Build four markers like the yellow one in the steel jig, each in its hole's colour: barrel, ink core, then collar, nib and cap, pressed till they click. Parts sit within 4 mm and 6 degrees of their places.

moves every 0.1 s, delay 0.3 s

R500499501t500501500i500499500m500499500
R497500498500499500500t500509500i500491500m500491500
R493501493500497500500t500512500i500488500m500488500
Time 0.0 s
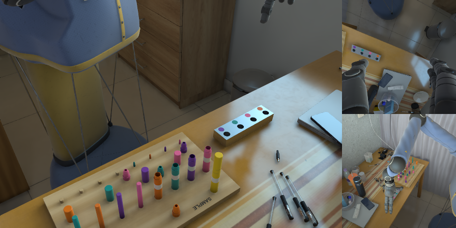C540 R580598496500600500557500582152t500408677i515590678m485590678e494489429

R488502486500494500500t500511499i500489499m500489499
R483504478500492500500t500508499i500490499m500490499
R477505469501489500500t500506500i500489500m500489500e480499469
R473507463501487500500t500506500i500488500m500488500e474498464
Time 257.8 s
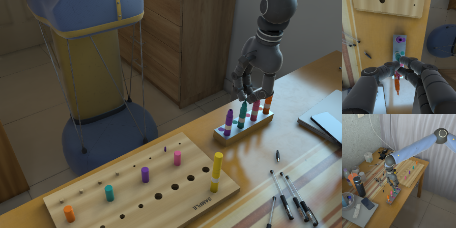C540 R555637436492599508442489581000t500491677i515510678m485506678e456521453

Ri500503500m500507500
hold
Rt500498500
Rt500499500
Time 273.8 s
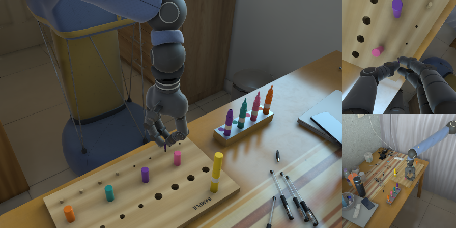C540 R498659414498600504413497550000t500491676i515509678m485506677e399527424

R501491501
R505482503500501500500
R511473505500502501500
R523467508500505501500
R532466510501509502500e530488512
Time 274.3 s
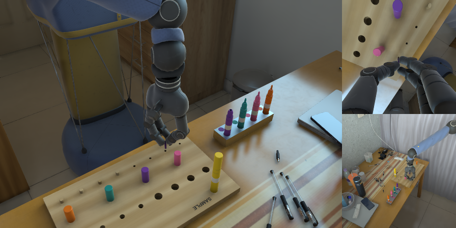C540 R498657414498600504413496550000t500491676i515509678m485506677e399526424

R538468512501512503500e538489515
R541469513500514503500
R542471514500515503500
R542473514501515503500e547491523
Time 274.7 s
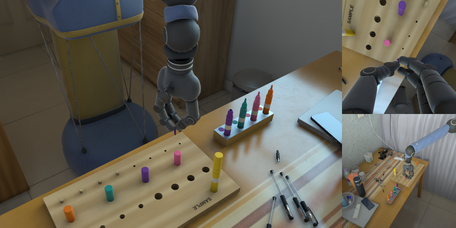C540 R507645417497600505418495557000t500491676i515509678m485506677e406521428

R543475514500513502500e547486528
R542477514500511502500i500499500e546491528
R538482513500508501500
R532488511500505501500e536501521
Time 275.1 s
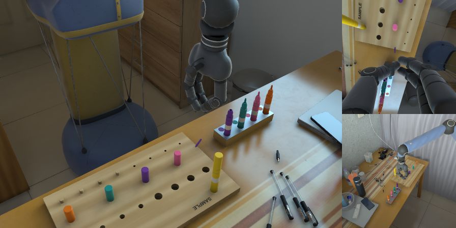C540 R524633422494600507432491573000t500492676i515506677m485506677e424516436

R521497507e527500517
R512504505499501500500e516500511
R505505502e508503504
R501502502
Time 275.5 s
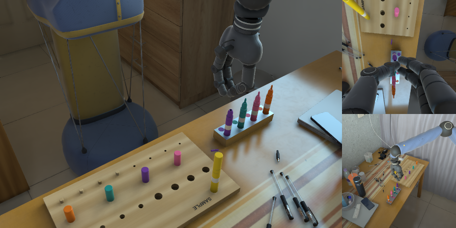C540 R541626427492599508442489581000t500492676i515506678m485506677e441513447

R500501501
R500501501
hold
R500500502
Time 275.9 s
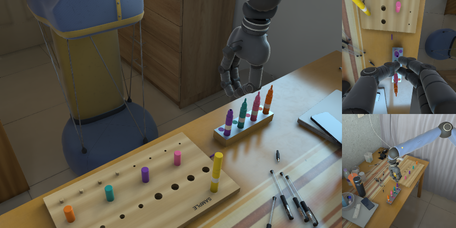C540 R544627428492599508443489581000t500492676i515506678m485506677e445512450

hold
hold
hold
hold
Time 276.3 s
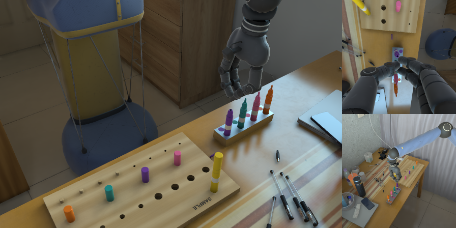C540 R544628428492599508443489581000t500492676i515506678m485506677e445513449

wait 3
R500498501500502500500i500500499m500501500
R499498500500504500500t500497500i500504500m500504500
R498498498499506500500t500492501i500509501m500508501
R498498497499509501500t500491501i500509501m500509501
R497497497499512501500
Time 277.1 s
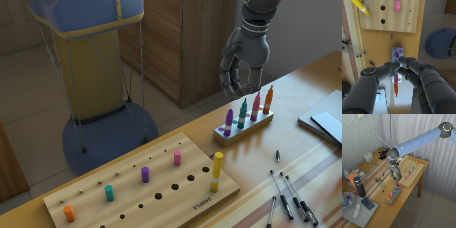C540 R544628428492599508444489582000t500492676i515507677m485507677e445513449

R496498496498515501500
R495498495498517501500
R495499494498518501500
R495500494498518500500e497503496
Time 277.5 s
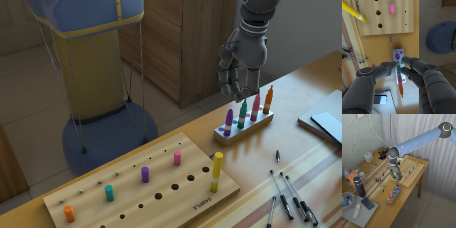C540 R543627426493599508457490590011t500483677i515516678m485516678e444514448

R496501495498518500500e499498500
R495500495498519501500e499501499
R495501495499519501500e498508495
R495503494499518501500
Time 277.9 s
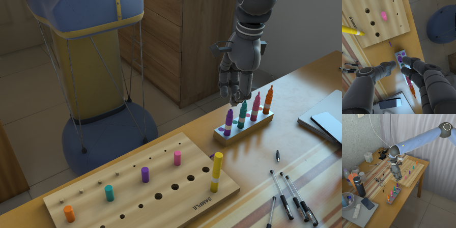C540 R540628423494600507483492598012t500482677i515516678m485516678e441515445

R495504494498518501500
R496504496498518500500e498506495
R497504497498518500500e499501499
R496504497498519501500e501503499
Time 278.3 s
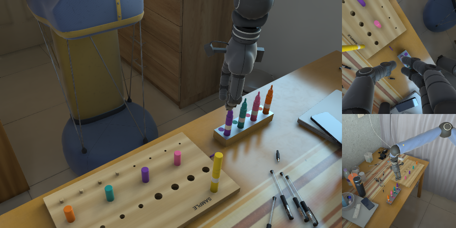C540 R538629420494600506511494599012t500482677i515516678m485516678e439516444

R496505497499519501500
R497506496499518500500
R497506496498518500500
R497506497498518500500
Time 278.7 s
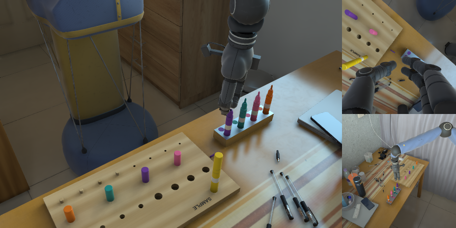C540 R537631418495600505538497592012t500482677i515516678m485516678e437517442

R497507498499519501500
R498507498499519501500e501507498
R498506498498518500500e502499501
R498506499498518500500e500503499
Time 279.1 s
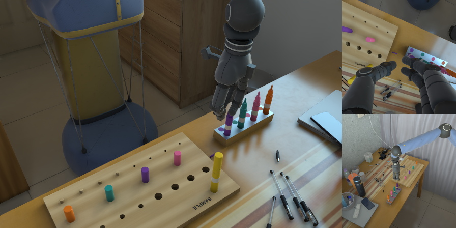C540 R535635416496600505562499579012t500482677i515516678m485516678e434521439

R498506499499518500500e499511495
R498507498499518500500e499514494
R498508498499519500500e499514494
R499508500499519500500
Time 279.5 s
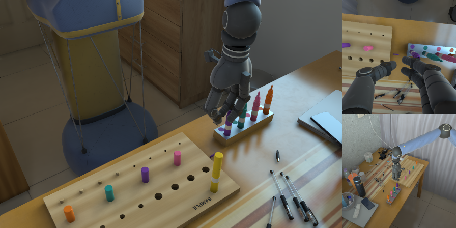C540 R534638415496600504581501558012t500482677i515516678m485516678e433522438

R499507500498518500500
R499507500498518500500e501506498
R499507500499518500500e503503500
R499507500499518500500e502506499
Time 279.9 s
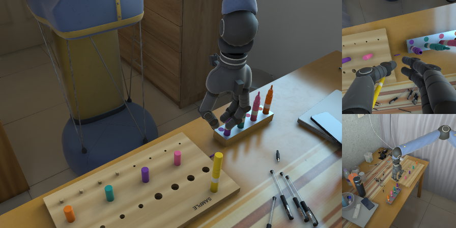C540 R534642413497600503594502534012t500482677i515516678m485516678e432527435

R499508500499519500500e500512496
R499508500499519500500e500514495
R499508500499518500500e500514495
R499507500499518500500e500513496
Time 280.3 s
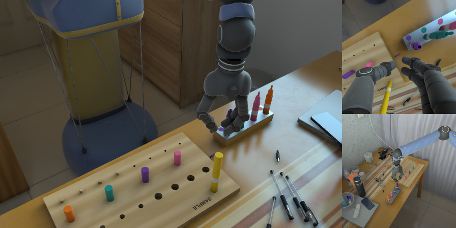C540 R533646413498600502600502507012t500482677i515516678m485516678e431528434

R499507501499518500500
R500508501499519500500
R500508501499519499500e501508498
R500507501499518499500e503500501
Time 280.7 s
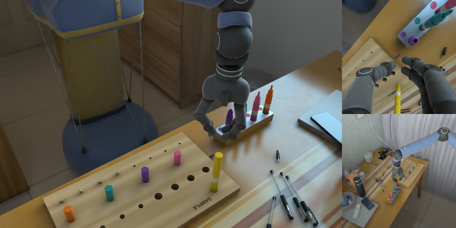C540 R533649412498600501598502479012t500482677i515516678m485516678e430533432

R499507501499518500500e502504500
R499507501499518500500e501512497
R500508500499518499500e501514496
R500507500499517499500
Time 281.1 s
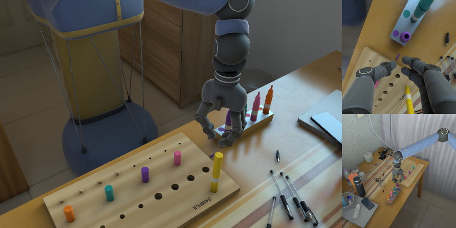C540 R533653412499600501588501453012t500482677i515516678m485516678e430535431

R500506501500515500500
R500504502500513500500
R500504502499510500500
R499504501499506500500
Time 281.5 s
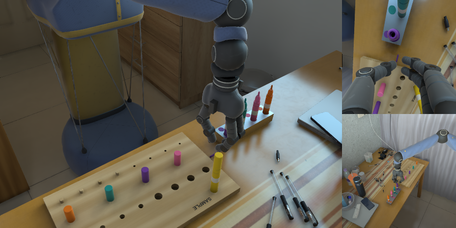C540 R533657411499600500573500431012t500482677i515516678m485516678e429539430

R500503501500504500500
R500501501
R501501501
hold
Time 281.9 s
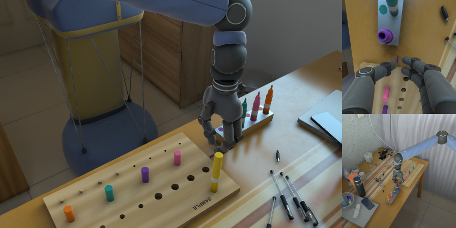C540 R532660412499600500563500422012t500482677i515516678m485516678e429542429

hold
R500499502
hold
hold
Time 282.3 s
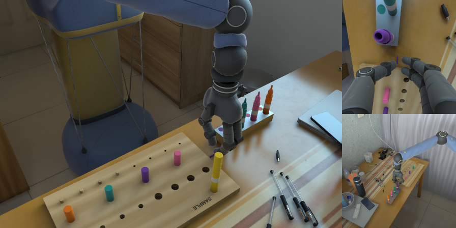C540 R533660412499600500562500422012t500482677i515516678m485516678e429543429

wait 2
R499500501
R499502501
R499505502
R499507502
R500509502
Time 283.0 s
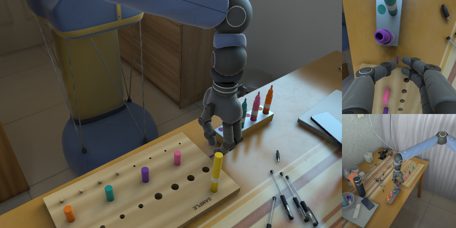C540 R532661412499600500562500422012t500482677i515516678m485516678e429543429

R500509501
R500508501
R500506501
R500504501
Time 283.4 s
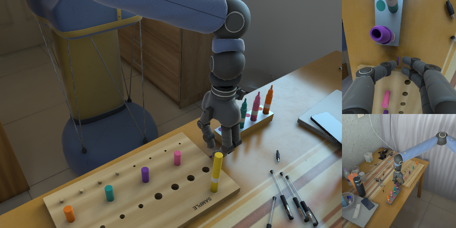C540 R532664412499600500562500422012t500482677i515516678m485516678e429545428

R500502501
hold
hold
hold
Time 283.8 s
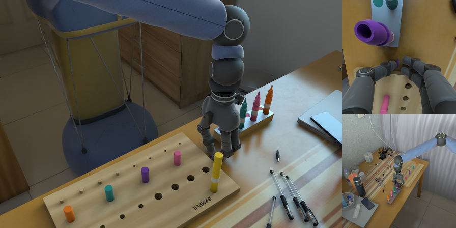C540 R532667412499600500562500422012t500482677i515516678m485516678e429548428

hold
hold
R500499502
R500500502
hold
R501500501t500499500
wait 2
R500499501
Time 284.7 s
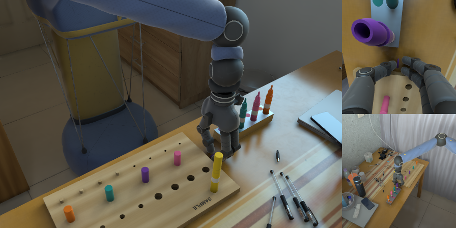C540 R532668412499600500562500422011t500483677i515516678m485516678e429548428

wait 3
R501499500
R501499499
R502499499
R503499498
R503499497
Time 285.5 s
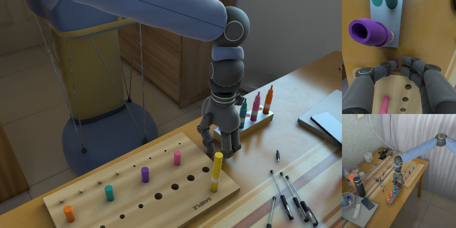C540 R532668412499600500562500422012t500482677i515516678m485516678e429548428

R504499496
R505499496499498499500
R506499496499497500500
R506499495500496500500
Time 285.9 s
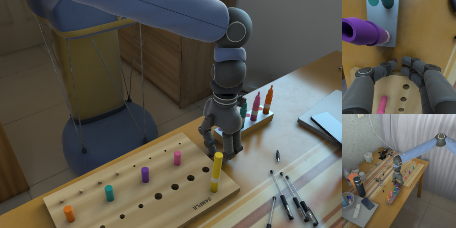C540 R533668410499600500562501422012t500482677i515516678m485516678e431549429

R507499495500495500500
R506499495500495500500
R507498494499495500500
R507498494499495500500
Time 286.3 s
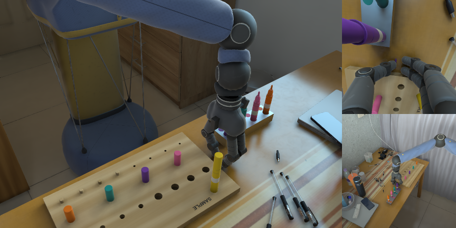C540 R536668408499600500565500424012t500482677i515516678m485516678e433549430

R508499495499495500500
R508499495500495500500
R508498494500495500500
R508499495500494500500
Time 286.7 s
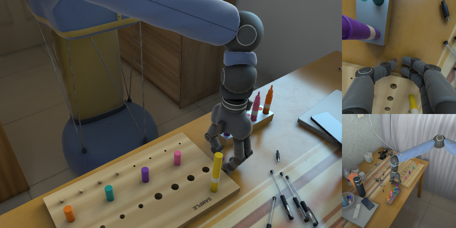C540 R539668405499600500571500430012t500482677i515516678m485516678e437549432

R509499496499494500500
R509498495499495499500
R508499496500495499500
R507499496500496500500e515502509
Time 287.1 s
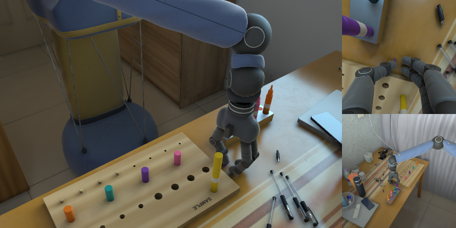C540 R542668402499600500576501436012t500482677i515516678m485516678e442550434

R508499496e516503510
R508499496499499500500
R506499497
R506499497
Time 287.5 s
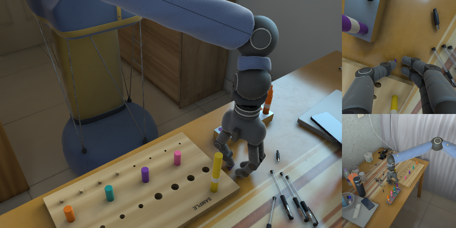C540 R545668400500600500581500441012t500482677i515516678m485516678e446550437

R505499497
R504499498t500501500
R504500499
R504500499
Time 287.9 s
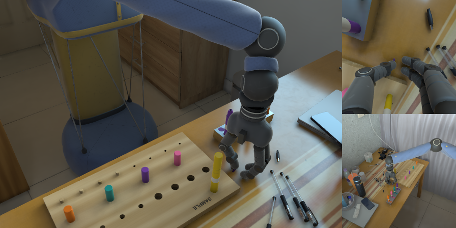C540 R548668398500600500581500442012t500482677i515516678m485516678e450551439

hold
R501500500t500499500
hold
hold
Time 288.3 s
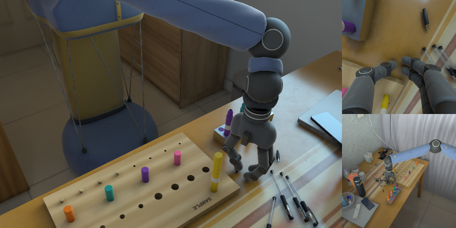C540 R550668397500600500581500442011t500483676i515516678m485516678e453552441

Rt500499501
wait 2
R500499501
R500497501
R500493501t500499501
R499488501
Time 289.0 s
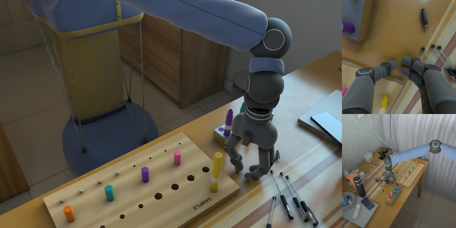C540 R551668396500600500581500442011t500482676i515516678m485516678e453552441

R499481501t500500499
R499476501
R500475502
R500477502
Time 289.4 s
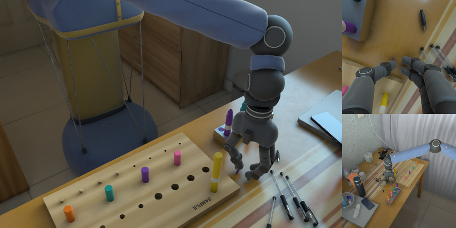C540 R551665396500600500581500442012t500481677i515516678m485516678e453550441

R500482502
R500488501
R500494501
hold
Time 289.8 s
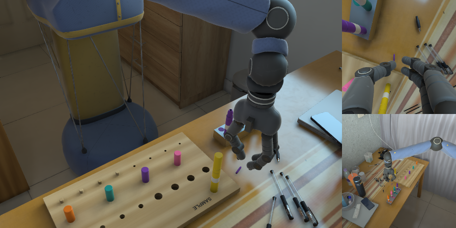C540 R551656396500600499581500442012t500482676i515516678m485516678e451545441

hold
Rt500497502i500504501m500504501
Rt500479507i500522506m500522506
Rt500453507i500548506m500542505
Rt500443501i500557501m500560500
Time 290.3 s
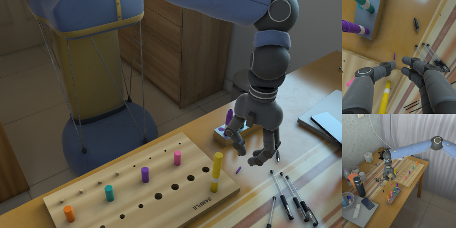C540 R551653396500600500581500442012t500482676i515516678m485516678e452544442

Rt500452494i500551494m500548495
Rt500472493i500531493m500533493
Rt500484495
Rm500507498
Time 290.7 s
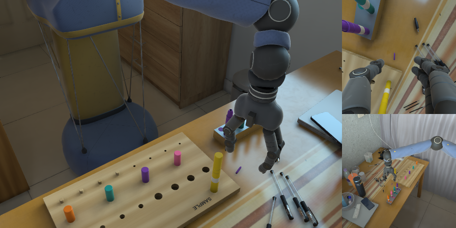C540 R551653396500600500581500442098t500438684i515560685m485557685e452544442

hold
Rt500509500i500492500m500491500
Rt500513500i500488500m500488500
R500498502t500511500i500489500m500489500
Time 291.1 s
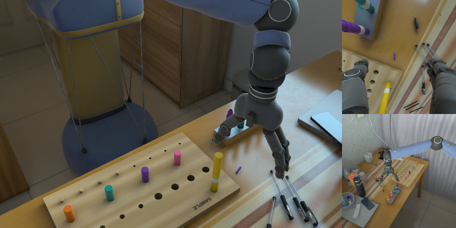C540 R551653396500600500581500442152t500408677i515590678m485590678e452544442

Rt500509499i500490499m500489499
Rt500507500i500490500m500489500
Rt500507500i500490500m500489500
Rt500506500i500489500m500488500
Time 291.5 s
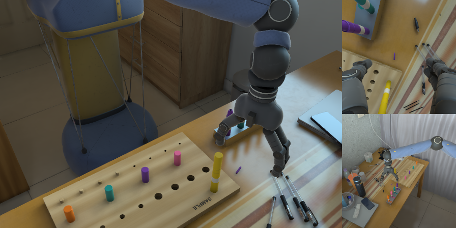C540 R551653396500600500581500442137t500419677i515578679m485578678e452544442

Rt500507500i500489500m500488500
Rt500507500i500489500m500488500
Rt500508500i500489500m500488500
Rt500509499i500489499m500488497
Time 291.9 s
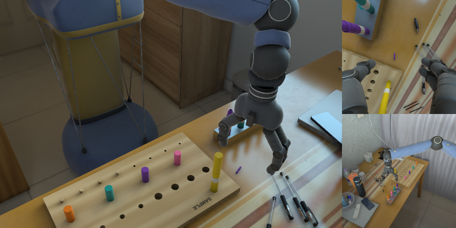C540 R551653396500600500581500442114t500428677i515566679m485564678e452544442

Rt500509500i500489496m500488492
Rt500509500i500488490m500487485
Rt500509500i500487483m500488485
Rt500510498i500488486m500489490
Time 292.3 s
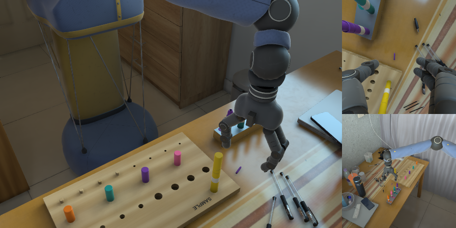C540 R551653396500600500581500442090t500438677i515552678m485549677e452544442

Rt500511491i500489492m500490496
Rt500512486i500490498m500489499
Rt500512485i500488500m500488500
Rt500511490i500489500m500495500
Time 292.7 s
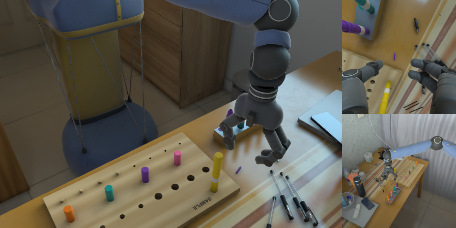C540 R551653396500600500581500442061t500450676i515534662m485532661e452544442

Rt500508496i500495500m500495500
Rt500506499i500496500m500498500
Rt500505500
Rt500506500
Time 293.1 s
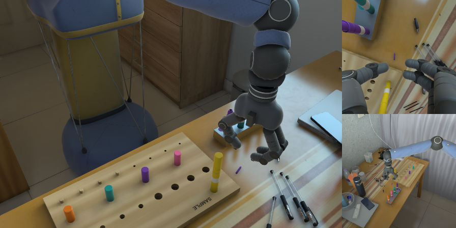C540 R551653396500600500581500442032t500466660i515521660m485520660e452544442

Rt500507500
Rt500506500
Rt500502500
Rt500502498i500497498m500497499
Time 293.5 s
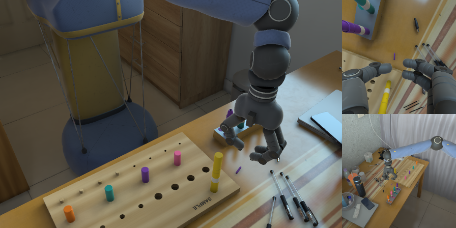C540 R551653396500600500581500442022t500473659i515518660m485518660e452544442

Rt500503500i500500499m500499500
Rt500503499i500498499m500498499
R499498501t500506498i500497499m500496499
R499497501500499500500t500500501i500501501m500501501
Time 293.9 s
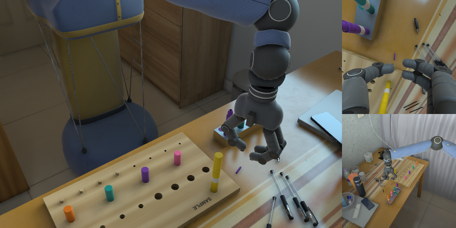C540 R551653396500600500581500442015t500479658i515516659m485517660e452544442

R500497502500498500500m500502501
R500497502500496500500
R500498502500494500500t500499500
R500498502500491500500e505498504
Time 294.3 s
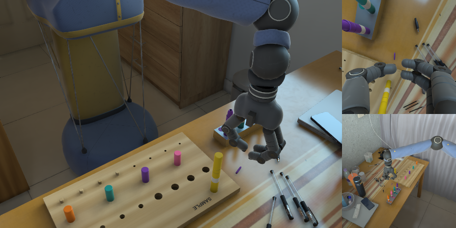C540 R550652396500600500582500443011t500482658i515515659m485515660e451543442

R500498502500487500500
R500497503500485500500
R499498503500484500500
R499498502499483500500
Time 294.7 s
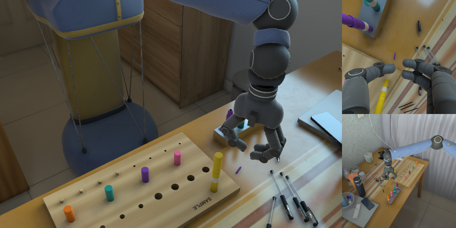C540 R551652396500600500588500452014t500481658i515517660m485517660e452542442

R499498501499483500500
R500498502500484500500
R500499503500484500500
R500500503500483500500
